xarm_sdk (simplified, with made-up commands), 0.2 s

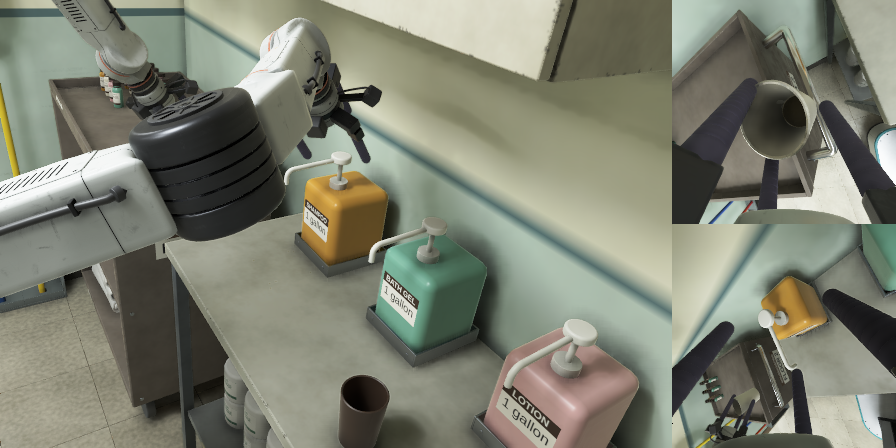R 730 110 335, 54 39 -74, 41 -89 -17, 116. L 508 516 198, 51 23 -83, -2 -96 -28, 82. Camera 323 -748 716, 38 77 -51, 92 -38 10
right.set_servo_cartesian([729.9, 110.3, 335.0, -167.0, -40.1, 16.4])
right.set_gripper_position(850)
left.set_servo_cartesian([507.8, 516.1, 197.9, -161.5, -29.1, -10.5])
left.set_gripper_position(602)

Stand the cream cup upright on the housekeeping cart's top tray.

left.set_servo_cartesian([501.2, 571.0, 197.3, -161.1, -28.8, -5.7])
left.set_gripper_position(513)
